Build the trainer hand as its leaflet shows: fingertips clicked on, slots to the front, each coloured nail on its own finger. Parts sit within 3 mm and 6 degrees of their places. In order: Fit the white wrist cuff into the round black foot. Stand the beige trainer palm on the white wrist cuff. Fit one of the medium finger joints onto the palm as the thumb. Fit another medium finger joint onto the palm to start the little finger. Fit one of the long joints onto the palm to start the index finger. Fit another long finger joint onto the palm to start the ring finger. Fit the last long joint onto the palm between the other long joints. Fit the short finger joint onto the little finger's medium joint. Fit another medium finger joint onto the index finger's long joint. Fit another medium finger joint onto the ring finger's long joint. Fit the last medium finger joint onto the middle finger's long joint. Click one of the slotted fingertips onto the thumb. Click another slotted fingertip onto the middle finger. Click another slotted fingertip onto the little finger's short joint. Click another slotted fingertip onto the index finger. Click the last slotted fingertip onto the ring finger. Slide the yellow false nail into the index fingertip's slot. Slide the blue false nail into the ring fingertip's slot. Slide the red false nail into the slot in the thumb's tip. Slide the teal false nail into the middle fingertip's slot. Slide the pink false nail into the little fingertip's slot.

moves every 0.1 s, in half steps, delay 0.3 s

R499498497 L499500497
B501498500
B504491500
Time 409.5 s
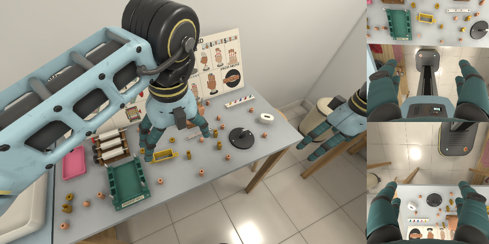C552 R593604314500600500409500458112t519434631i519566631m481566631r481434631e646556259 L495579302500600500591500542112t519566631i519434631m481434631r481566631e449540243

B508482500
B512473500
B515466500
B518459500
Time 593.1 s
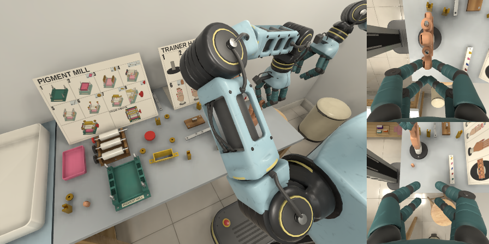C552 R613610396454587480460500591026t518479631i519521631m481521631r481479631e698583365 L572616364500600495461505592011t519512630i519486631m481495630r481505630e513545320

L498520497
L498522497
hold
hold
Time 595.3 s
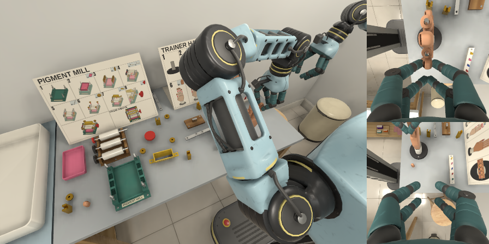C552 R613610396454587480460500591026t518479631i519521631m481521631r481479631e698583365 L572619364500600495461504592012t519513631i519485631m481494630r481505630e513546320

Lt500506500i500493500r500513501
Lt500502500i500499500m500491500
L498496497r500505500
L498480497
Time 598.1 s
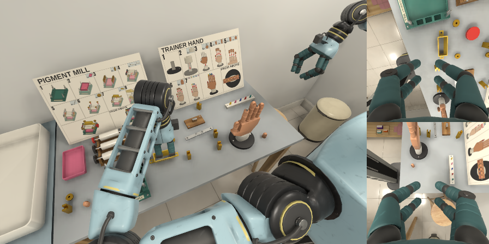C552 R612610396454587480460500591026t518479631i519521631m481521631r481479631e698583365 L481623321501600499483501599026t519521631i519479631m481478631r481521631e474583248

L370544434500510503500
L371544433500510503500
L371544433500510503500e509514488
L371542433500510503500e502506499
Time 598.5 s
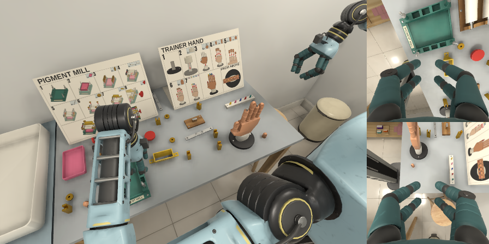C552 R612610396454587480460500591026t518479631i519521631m481521631r481479631e698583365 L460631311501600500489500599026t519521631i519479631m481478631r481521631e478591239

L371544433500510503500e495500509
L374552436500508503500
L381560439501508504500
L396566445499508506500
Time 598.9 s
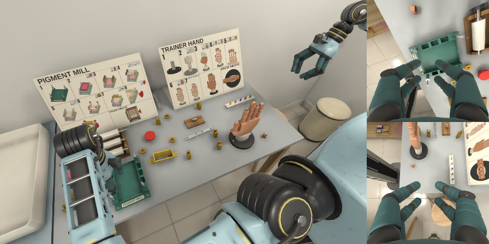C552 R612610396454587480460500591026t518479631i519521631m481521631r481479631e698583365 L440638301502600500494500600026t519521631i519479631m481478631r481521631e480593237

L414568455
L443560469499504506500
L468550482
hold
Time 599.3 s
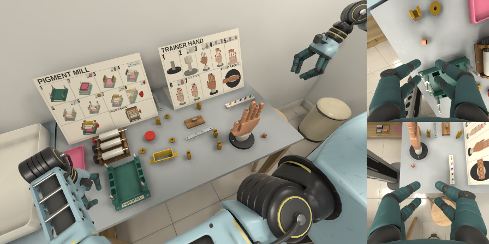C552 R612610396454587480460500591026t518479631i519521631m481521631r481479631e698583365 L421647292502600501498500600026t519521631i519479631m481478631r481521631e478591240

L496516495
hold
hold
hold
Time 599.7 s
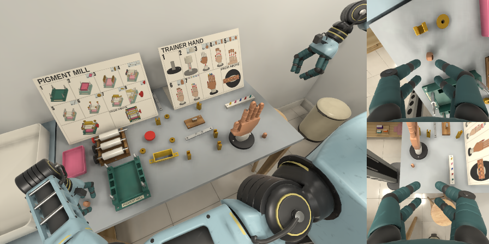C552 R612610396454587480460500591026t518479631i519521631m481521631r481479631e698583365 L415655289501600500500500600026t519521631i519479631m481478631r481521631e476589244

hold
hold
L503498500
L504498502
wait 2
L504498499
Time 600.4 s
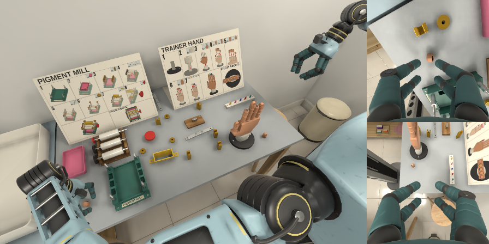C552 R612610396454587480460500591026t518479631i519521631m481521631r481479631e698583365 L415656289500600500500500600026t519521631i519479631m481478631r481521631e476589243

hold
hold
hold
L502510503500498500500
L502522506500494500500
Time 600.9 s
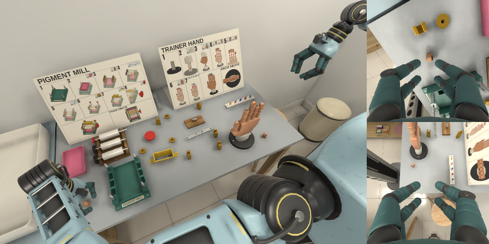C552 R612610396454587480460500591026t518479631i519521631m481521631r481479631e698583365 L416656289500600500500500600026t519521631i519479631m481478631r481521631e476589243

L502532506
L501536504500494500500
L501534502
L503528500
L503518500
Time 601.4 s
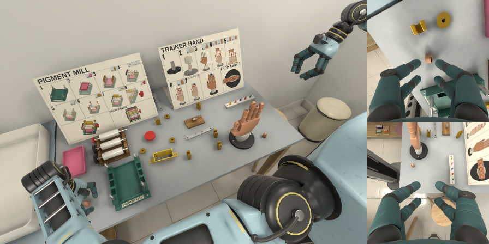C552 R612610396454587480460500591026t518479631i519521631m481521631r481479631e698583365 L416658290500600500498500600026t519521631i519479631m481478631r481521631e476588245

hold
hold
Lt500495500i500504500m500506499r500495500
hold
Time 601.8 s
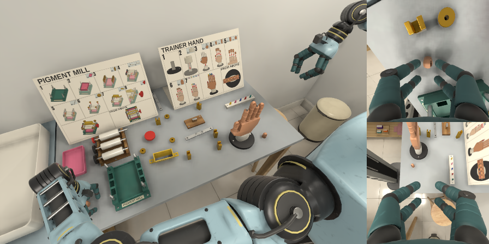C552 R612610396454587480460500591026t518479631i519521631m481521631r481479631e698583365 L416664290500600500496500600026t519521631i519479631m481478631r481521631e475588246

Lt500495500i500504500m500506500
Lt500495500i500504500m500505500r500495500
Lt500495500i500504500m500504500r500496500
Lt500498500i500502500m500505500r500495500
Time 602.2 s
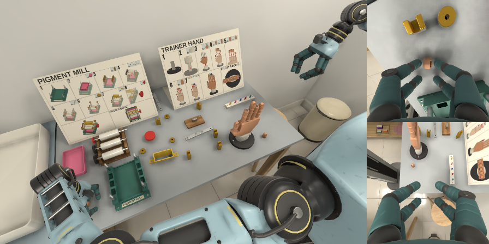C552 R612610396454587480460500591026t518479631i519521631m481521631r481479631e698583365 L416664290500600500496500600020t519517631i519481631m481482631r481518631e475588247

Lt500501500i500499500m500505500r500495500
Lm500505500
Lm500505500r500495500
Lm500505500r500495500
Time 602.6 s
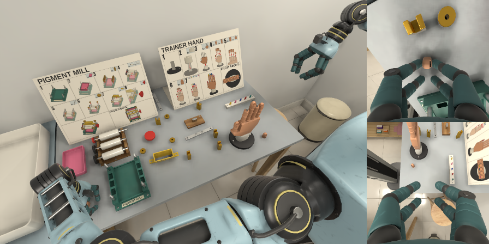C552 R612610396454587480460500591026t518479631i519521631m481521631r481479631e698583365 L416664290500600500496500600014t519514631i519483631m481487631r481513631e475588247

Li500501500m500504500r500495500
Lt500495498i500508497m500506497r500495497
Lt500487494i500520492m500517490r500483490
Lt500480490i500529485m500527482r500474482
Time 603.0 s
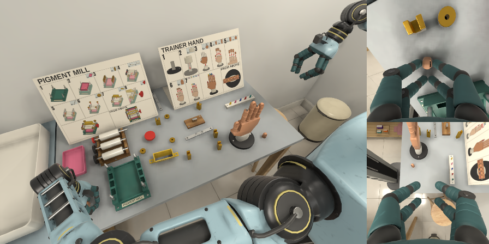C552 R612610396454587480460500591026t518479631i519521631m481521631r481479631e698583365 L416664290500600500496500600016t519515631i519482631m481492631r481508631e475588247

Lt500479490i500530483m500528481r500472481
Lt500481491
Li500530483r500473482
hold
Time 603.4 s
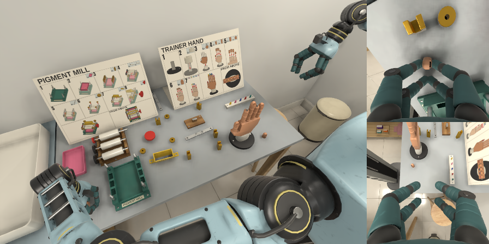C552 R612610396454587480460500591026t518479631i519521631m481521631r481479631e698583365 L416664290500600500496500600011t519512630i519485630m481495630r481505630e475588247

hold
L502482499
L502466499
L503456498
L502456499
L503470498
hold
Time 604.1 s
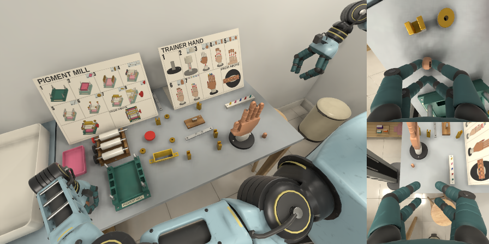C552 R612610396454587480460500591026t518479631i519521631m481521631r481479631e698583365 L416662290500600500496500600011t519512630i519485630m481495630r481505630e475588246

L502492499
hold
hold
hold
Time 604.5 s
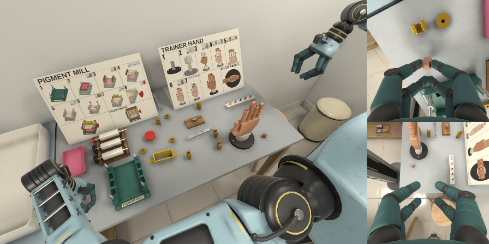C552 R612610396454587480460500591026t518479631i519521631m481521631r481479631e698583365 L416657290500600500496500600011t519512630i519485630m481495630r481505630e476588244

L514484505500506500500
L526466510500514500500
L546440520500526500500
L562420527500536500500
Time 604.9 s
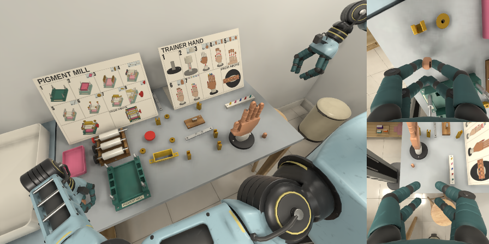C552 R612610396454587480460500591026t518479631i519521631m481521631r481479631e698583365 L416657290500600500496500600011t519512630i519485630m481495630r481505630e476588244

L581416535500546500500
L593422541500556500500
L604438545497562500500
L612450549499566498500
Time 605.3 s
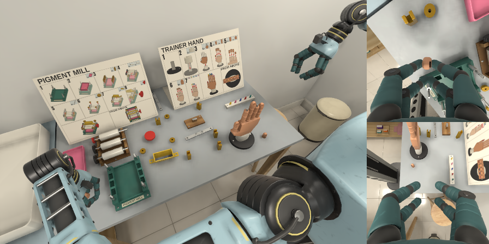C552 R612610396454587480460500591026t518479631i519521631m481521631r481479631e698583365 L423647294500600500511500599011t519512630i519485630m481495630r481505630e477590241

L616458551499568498500
L616460551499568498500
L616462551499568498500
L618464550499568498500
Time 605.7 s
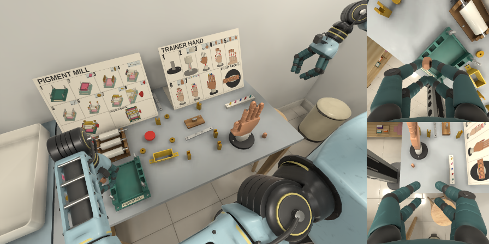C552 R612610396454587480460500591026t518479631i519521631m481521631r481479631e698583365 L439637301499600500543501590011t519512630i519485630m481495630r481505630e479591237

L619464551500570497500
L619464551500570497500
L618462553500570497500
L616462551499568498500
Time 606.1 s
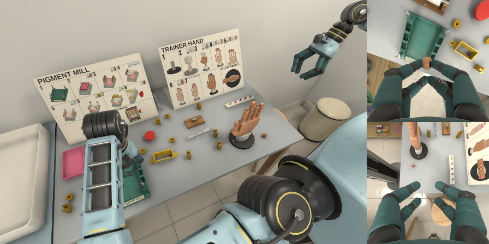C552 R612610396454587480460500591026t518479631i519521631m481521631r481479631e698583365 L457631310498600500573502568011t519512630i519485630m481495630r481505630e479590237

L616464551499568498500
L618464550499568498500
L619464551500568497500
L619464551500570497500e483444579
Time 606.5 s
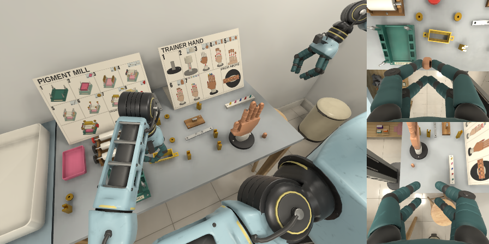C552 R612610396454587480460500591026t518479631i519521631m481521631r481479631e698583365 L476625319498600500594502535011t519512630i519485630m481495630r481505630e476586243

L619464551500570497500t500482492i500531482
L616462551500568497500
L616462551500568497500
L616464551500568497500
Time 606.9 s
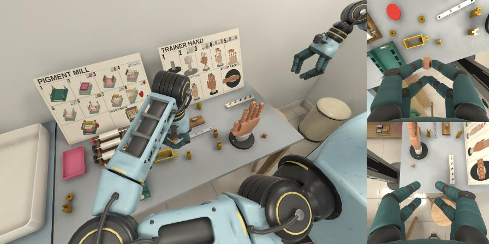C552 R612610396454587480460500591026t518479631i519521631m481521631r481479631e698583365 L495619327498600500600502498011t519512630i519485630m481495630r481505630e473580254

L616464551502570499500
L618464550502570499500e528438607
L618464550500570497500e538440607
L618464550500568497500
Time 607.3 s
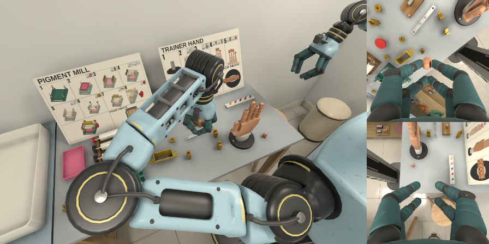C552 R612610396454587480460500591026t518479631i519521631m481521631r481479631e698583365 L513613336498600501592503461011t519512630i519485630m481495630r481505630e472569269

L618462550500568497500
L615466550500566497500
L603484544500560497500
L585506537502550496500
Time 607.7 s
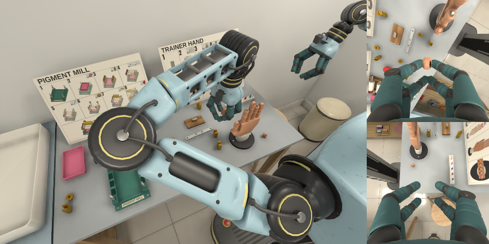C552 R612610396454587480460500591026t518479631i519521631m481521631r481479631e698583365 L531608344498600502571503429011t519512630i519485630m481495630r481505630e478559287

L557524524503534498500
L531530511e515504526
L514524502
L503514498
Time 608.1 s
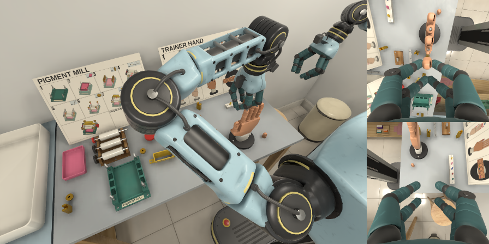C552 R613610396454587480460500591026t518479631i519521631m481521631r481479631e698583365 L547605352499600502545502411011t519512630i519485630m481495630r481505630e487555302

hold
hold
hold
hold
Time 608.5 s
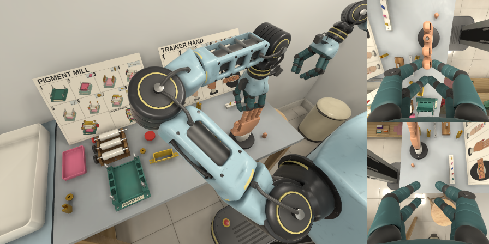C552 R612610396454587480460500591026t518479631i519521631m481521631r481479631e698583365 L550609353500600503540503409011t519512630i519485630m481495630r481505630e489555306

hold
L498500497
hold
hold
L498500497
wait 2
L499506498499502498500
L497512500
L497516500
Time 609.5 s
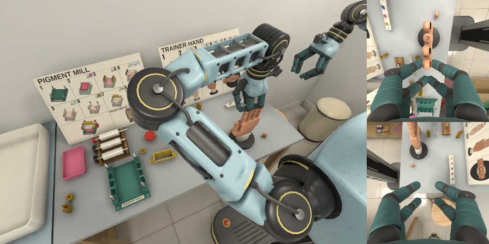C552 R613610396454587480460500591026t518479631i519521631m481521631r481479631e698583365 L549609353500600503540503409011t519512630i519485630m481495630r481505630e488556305

L497518500
L498518497500502500500
L499518496
L500520497
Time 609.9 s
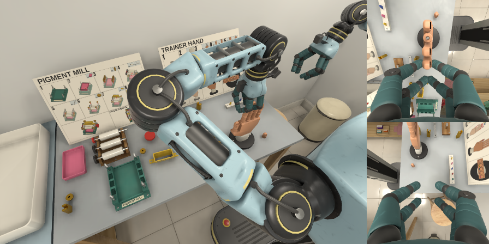C552 R613610396454587480460500591026t518479631i519521631m481521631r481479631e698583365 L549611353500600502540502408011t519512630i519485630m481495630r481505630e488556306

L499522498
hold
L499514498498500501500
hold
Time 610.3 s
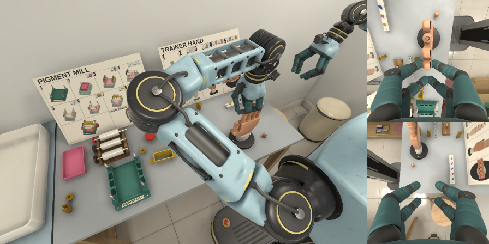C552 R613610396454587480460500591026t518479631i519521631m481521631r481479631e698583365 L549613353501600503539502408010t518512630i519486630m481495630r481505630e487557306

hold
L500504497
L500498497
L500494497
L500490497
L499490496
